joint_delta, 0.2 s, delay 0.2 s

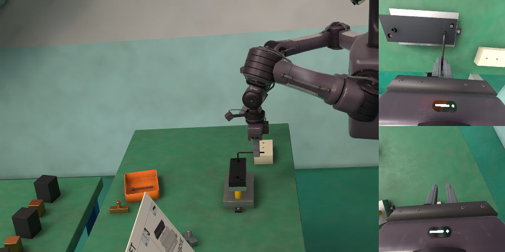R joints 82 59 -84 109 -68 -30 -44, 574 -250 155, 55 -3 -83, -5 -100 0, 21. L joints 115 16 -121 104 -61 17 9, 445 44 129, 0 0 -100, 22 -97 0, 4. Torso joints 767. Base. Camera -62 1782 1053, 36 -84 -41, -93 -35 -9

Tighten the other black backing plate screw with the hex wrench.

R501498500499499500501500 L533519456524533511325496 B500500500
